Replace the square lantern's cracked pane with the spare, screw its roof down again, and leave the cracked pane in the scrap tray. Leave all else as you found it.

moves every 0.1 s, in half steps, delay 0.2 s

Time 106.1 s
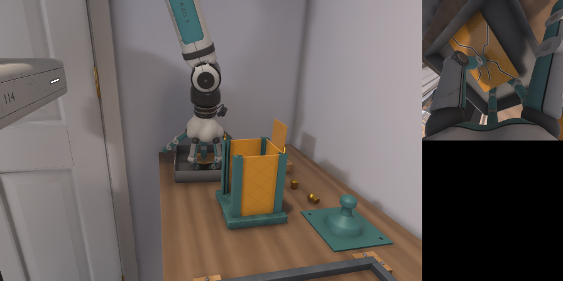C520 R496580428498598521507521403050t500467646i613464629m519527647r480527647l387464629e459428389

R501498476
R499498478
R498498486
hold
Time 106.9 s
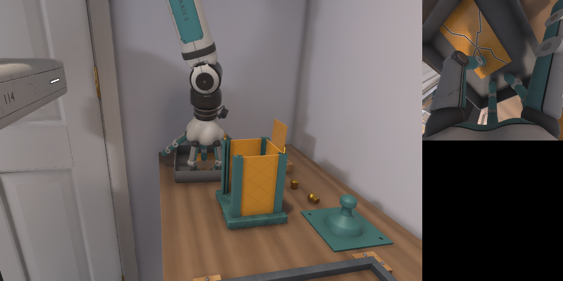C520 R497580422498598521507521403050t500467646i613464629m519527647r480527647l387464629e460427386

R514422502495478495500t500508500m495493500r505493500
R523406505493466493500t500510500m494491500r507491500
R533394506491458493500t500505500m496495500r504496500
R543394509491448491500t500505500m497496499r504495499
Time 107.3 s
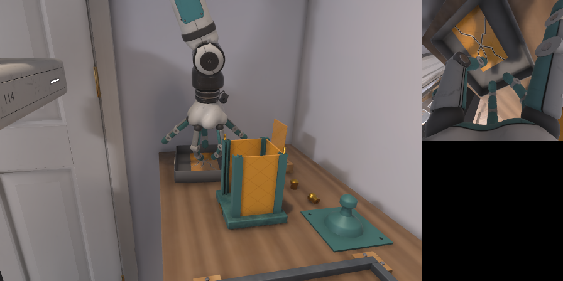C520 R499565423499598519519519404038t500473647i613464629m516522647r484522647l387464629e451416381

R554402512491440491500t500502499m498497499
R575422517491428491500t500508496i498500502m495494496r505493496l503501503
R593444521491418491500t500502500i500499500m499499500r501499500l500500499
R606468523491412493500t500503499i499500501m498497499r502497499l501500501
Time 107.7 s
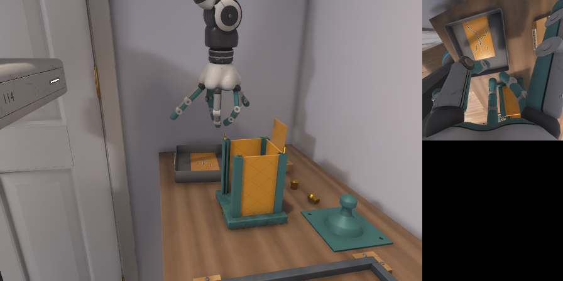C520 R508546424499599513551511415027t500478646i613464629m512517647r488517646l387463629e446412378

R610484525491412493500t500506497i497501503m497495497r503495497l504501503
R608492525493412495500t500498501i501500499m501501501r499501501l499500499
R602492524493416495500m502503502
R585492518496432497500r497504503l497499497
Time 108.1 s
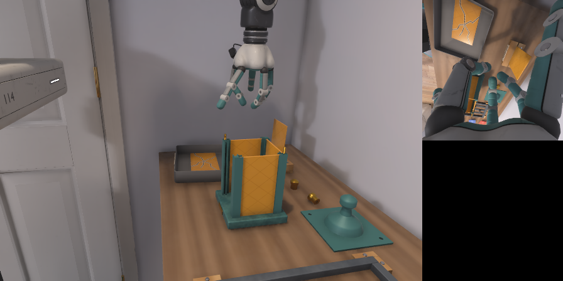C520 R533538430499600504595502470014t500485643i611464631m509512644r491512644l390464632e459425384

R560494513498450498500
R531496506500474498500
R510496501500492498500
hold
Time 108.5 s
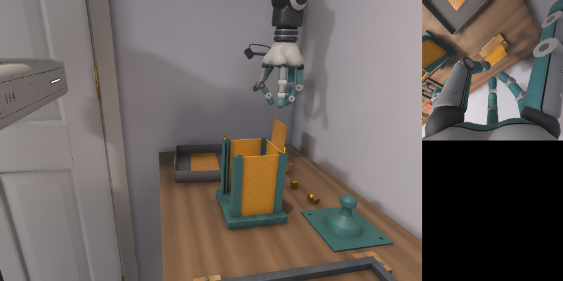C520 R548537433499600501599501513023t500480646i611464631m511515646r489515646l388464629e466435387

hold
hold
hold
hold
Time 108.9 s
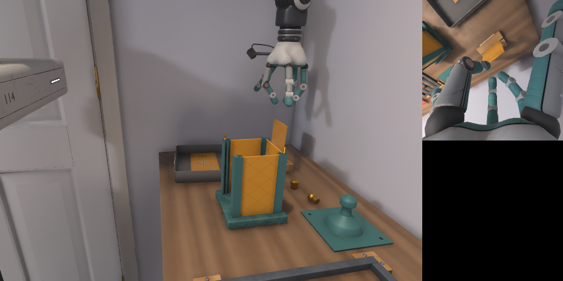C520 R550537434499600500599500517023t500480646i611464631m511516647r489516647l388464629e467436387

R498516496
R498538496
R499552494500500498500
R501552494
R500546496
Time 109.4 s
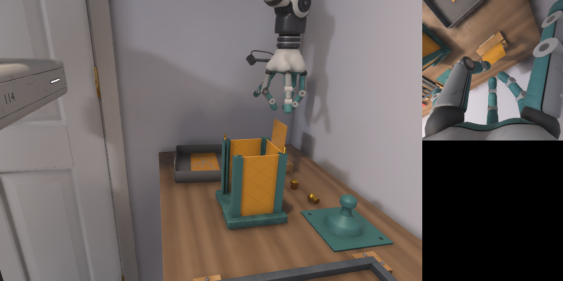C520 R550542434500600500599500517023t500480646i611464631m511516647r489516647l388464629e468438388

R498538496
R498532498
R498526498
R498516498
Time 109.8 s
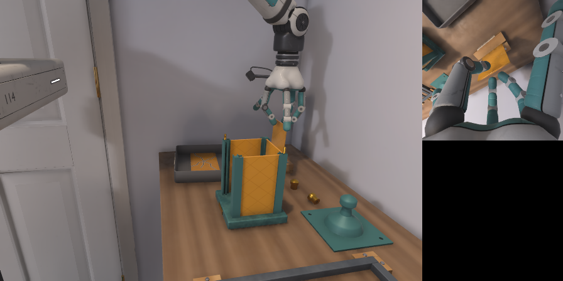C520 R550553433500600500599500517023t500480646i611464631m511516647r489516647l388464629e471443389

hold
hold
Rt500501500m499499500r501499500
Rt500504500m497496500r503496500
hold
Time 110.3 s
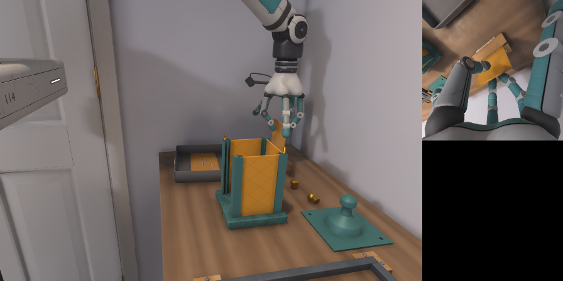C520 R550555433500600500599500517023t500480646i611464631m511516647r489516647l388464629e471444389

Rt500504500m497496500r503496500
Rt500504501m497496500r503496500
Rt500504501m497496500r503496500
Rt500505500m497495500r503495500
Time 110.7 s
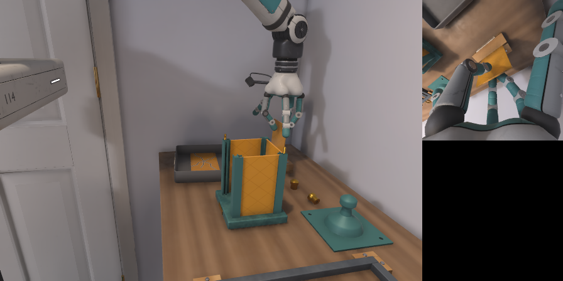C520 R550555433500600500599500517014t500484646i611464631m508512647r491512647l388464629e471444389

Rt500506499m496495499r504495499
Rt500506499m495494501r505494501
Rt500505500m495495501r505495501
Rt500504498i501500499m495495497r505495497l500500501
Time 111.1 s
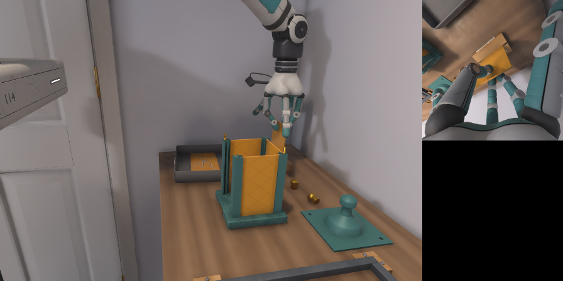C520 R550555433500600500599500517004t500490647i611464631m507507648r493507648l388464629e471444389

Rt500510493i499500501m492490490r508490490l503501503
Rt500517487i496501504m488486485r512486485l506502505
Rt500518487i493502505m488486485r512485485l506502505
Rt500518488i493503506m487485487r513485487l506502505
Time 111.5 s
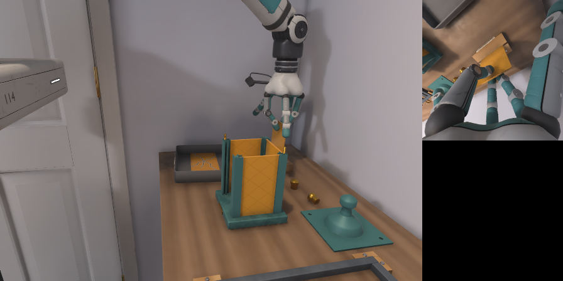C520 R550555433500600500599500517001t500492646i610464632m506506648r494506648l389464630e471444389

Rt500517489i494502505l506502505
Ri494502504l506502505
Ri496501503m487484487l506502504
Rt500516489l506502504
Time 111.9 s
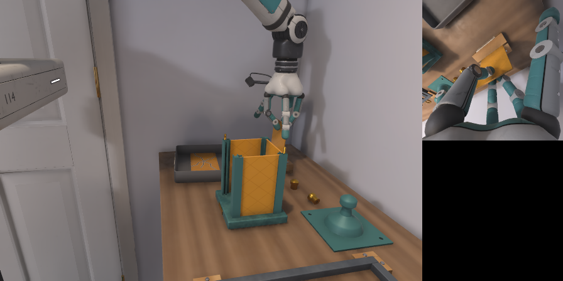C520 R550555433500600500599500517000t500493645i603467638m506506647r494507648l396466637e471444389

R498496496i497501502l507502504
R498486496i499500500l507502504
R498474498
R498460498i499500501l505502503
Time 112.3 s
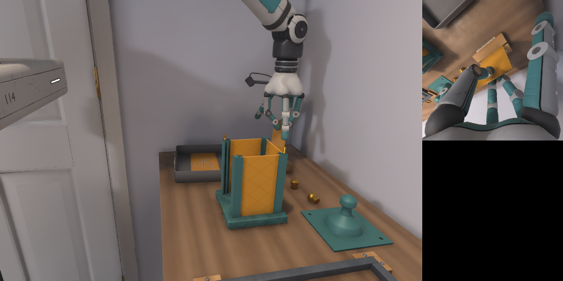C520 R550555433500600500599500517000t500493645i598468641m506506648r494507648l403469641e471444389

R498448498i496502503l504501502
R500440496i496502502
R500444496i501500499
R498464498
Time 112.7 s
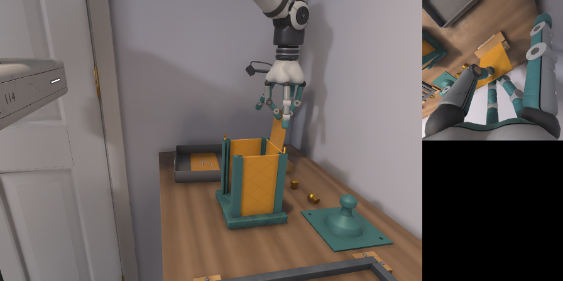C520 R550546433501600500599499517000t500493645i597469642m506506648r494507648l409470645e469440388

hold
R498498498
hold
hold
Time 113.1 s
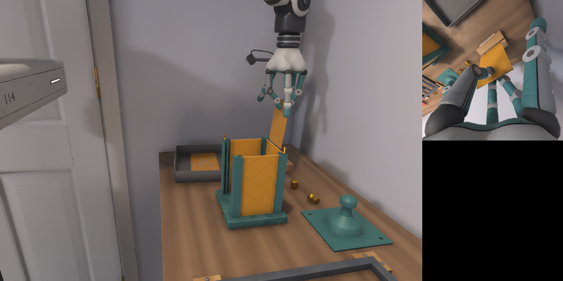C520 R550540433500600500599500517000t500493645i594470644m506506648r494507648l410471645e468437387

hold
hold
R500496496
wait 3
R486476488
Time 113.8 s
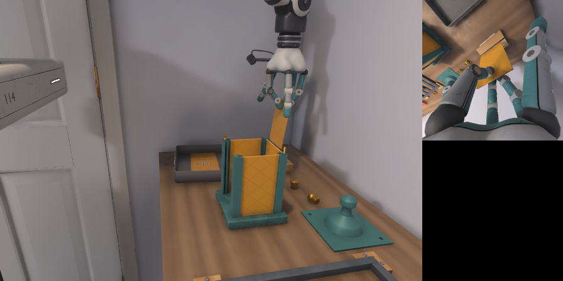C520 R550540433500600500599500517000t500493645i594470644m506506648r494507648l410471645e468437387

R475452475501500496500
R465428464501500492500
R458414457501500492500
R454408451501500492500
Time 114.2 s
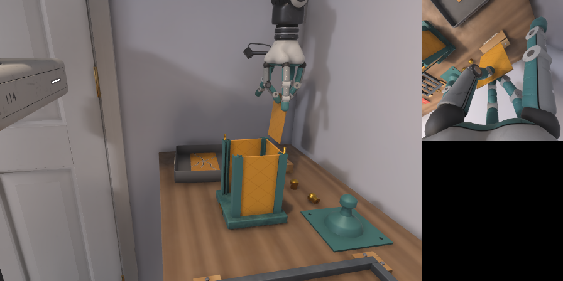C520 R547534430503600501599497516000t500493645i594470644m506506648r494507648l410471645e465431385

R451410446501502492500
R445426432501502494500
R442446418500500496500
R440472407500500498500
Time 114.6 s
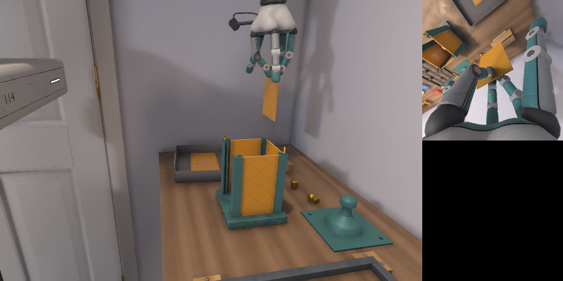C520 R537515419509600502598490516000t500493645i595470644m506506648r494507648l410471645e450414376

R442492402
R441502398
R441504398
R444504402
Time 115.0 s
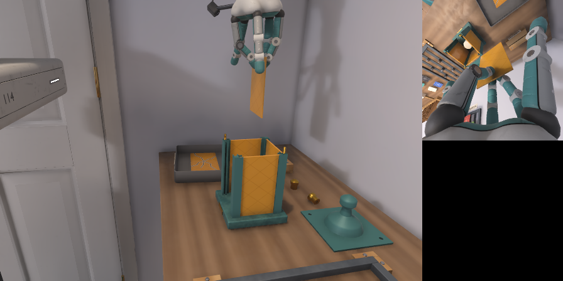C520 R524511400511599502598489516000t500493645i595470644m506506648r494507648l410471645e435402365

R446504408
R457506427
R469508447
R482516472
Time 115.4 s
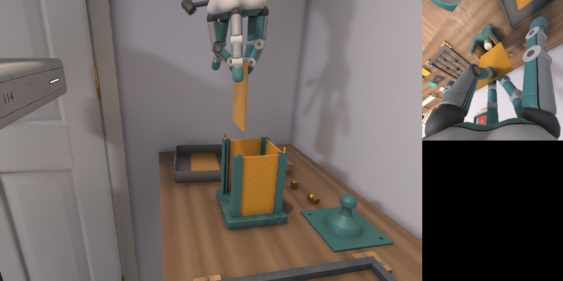C520 R513512380511599502598489516000t500493645i595470644m506506648r494507648l410471645e423397357

R493522489
R500516496
hold
hold
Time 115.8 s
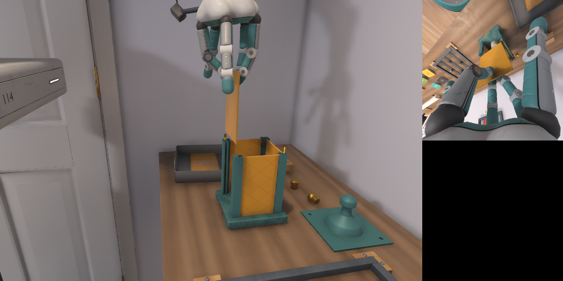C520 R510516375511599502598489516000t500493645i595470644m506506648r494507648l410471645e420397355

hold
hold
R498498498
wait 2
R498504498
R498512498
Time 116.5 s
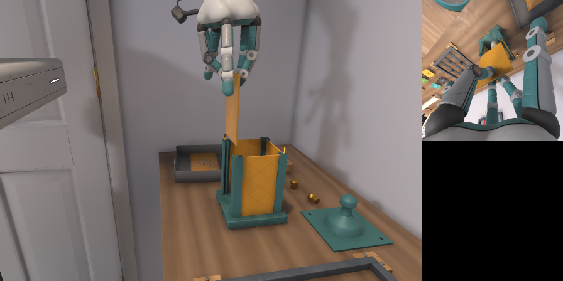C520 R510516375511599502598489516000t500493645i595470644m506506648r494507648l410471645e421397355

R498514498
R500512498
R500512498
R498512496
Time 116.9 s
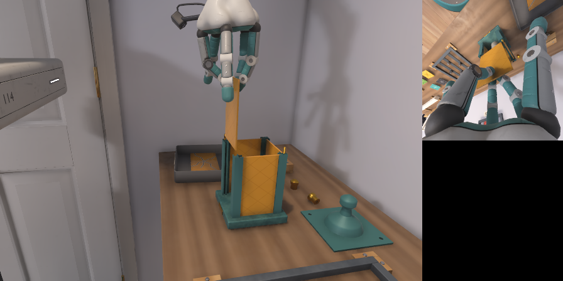C520 R510519375511599502598489516000t500493645i595470644m506506648r494507648l410471645e422397356

R498510496
R498508498
R498506498
R498506498
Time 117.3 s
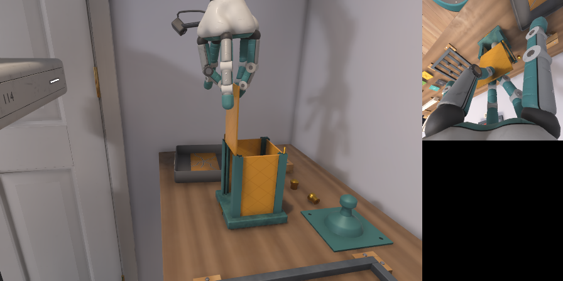C520 R510521375511599502598489516000t500493645i595470643m506506648r494507648l410471645e424398356

hold
hold
hold
R498524498
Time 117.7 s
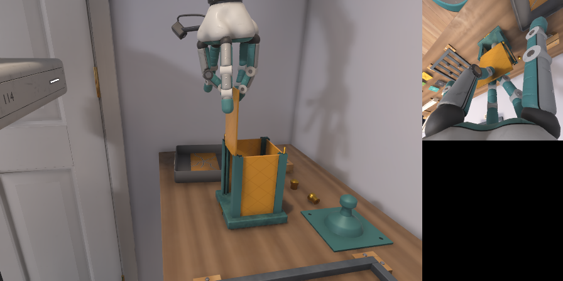C520 R510523375511599502598489516000t500493645i595470643m506506648r494507648l410471645e425398356

R498548498
R500562498
R500562498t500517489m486485487r513485488l501501500
R498564496
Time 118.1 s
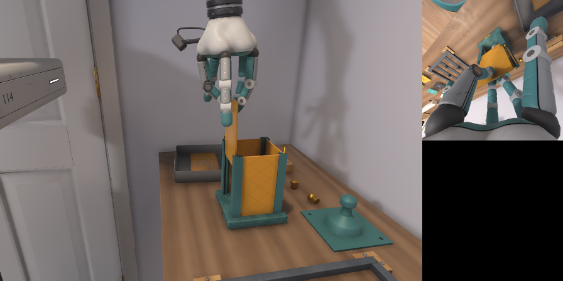C520 R510530375511599502598489516000t500493645i595470643m506506648r494507648l410471645e428399357

R498564496
R498560498
R498552498
R498538498
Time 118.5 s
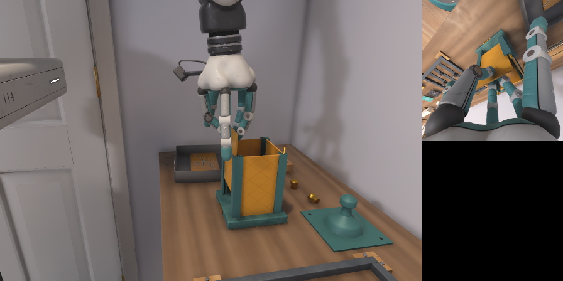C520 R510544375511599502598489516000t500494645i595470643m505507648r494507648l411471645e438403359

R498524498
R498516498
R498512498
R498508498
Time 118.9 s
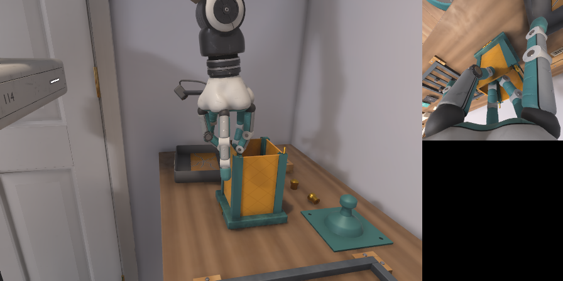C520 R510552375511599502598489516000t500494645i595470643m505507648r494507648l411471645e445407361

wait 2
Rt500508495i503499498m493491494r507492494
Rt500499500i501500500m500499500r500499500
Rm500501500r500501500
Rr500501500
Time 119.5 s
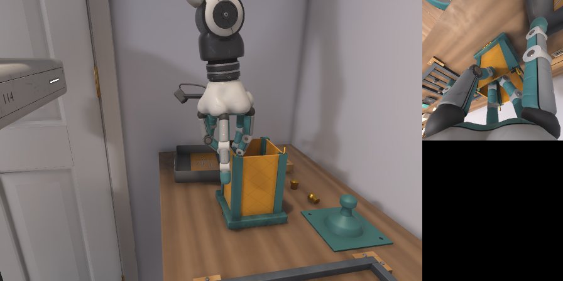C520 R510553375511599502598489516001t500494645i594470644m506507648r494507648l411471645e446407361

Rt500500499m500501499r500501499
Rt500499500m500501499r500501499l498499499
Rt500494500i504498497m503504499r497504499l494498497
Rt500489501i510496493m504506499r496506499l486495492
